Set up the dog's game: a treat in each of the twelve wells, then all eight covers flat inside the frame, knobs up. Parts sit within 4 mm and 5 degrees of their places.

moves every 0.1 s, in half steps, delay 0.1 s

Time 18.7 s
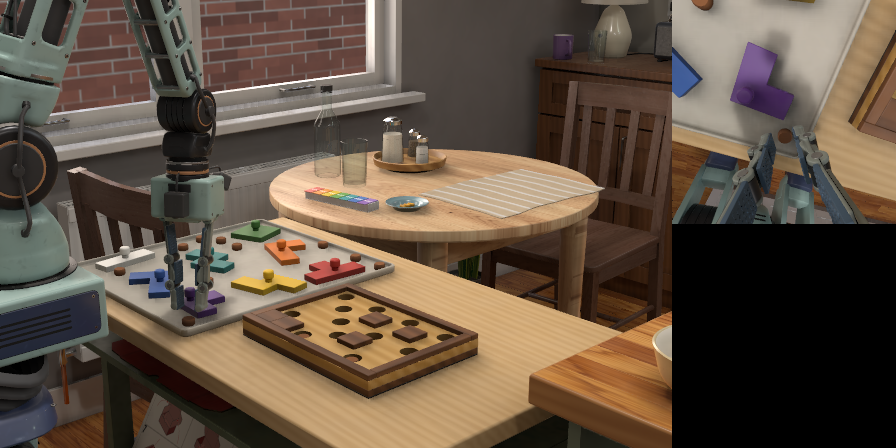C517 R441636601497599490596500473025e422489573

R500518500
R500520500
R500518500
R500512500
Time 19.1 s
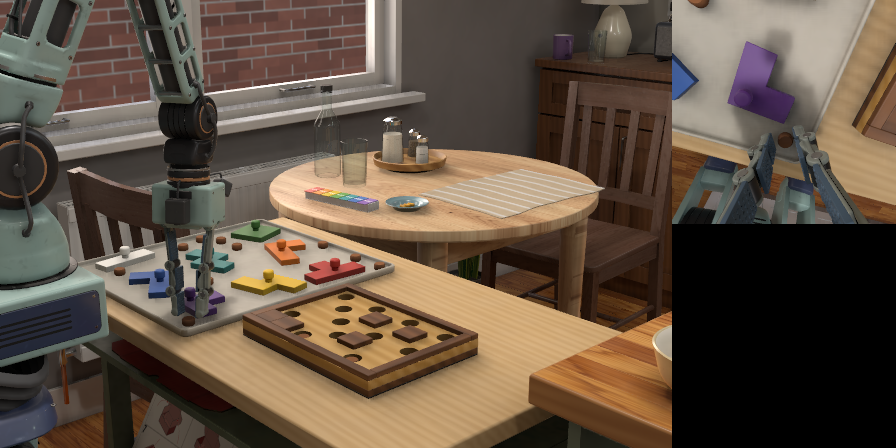C517 R441639601497599490596500473025e424490575

R502506501
R500502500
hold
R500500500500500500490
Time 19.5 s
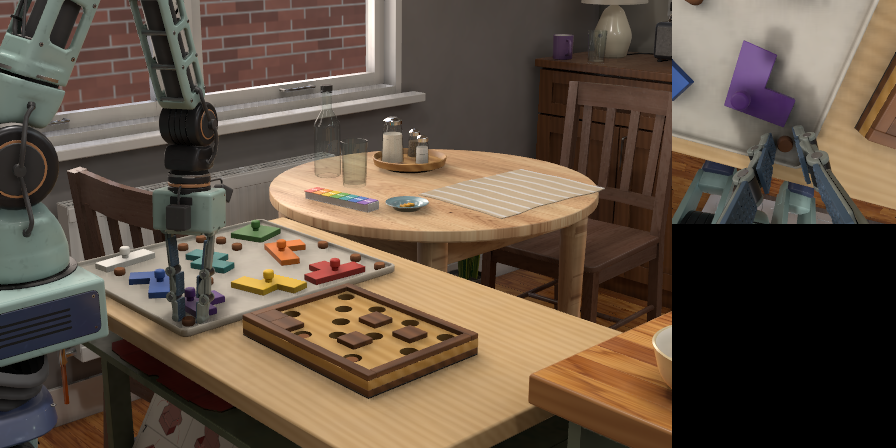C517 R441641601497599490596500473025e426491576

hold
hold
hold
R500498500
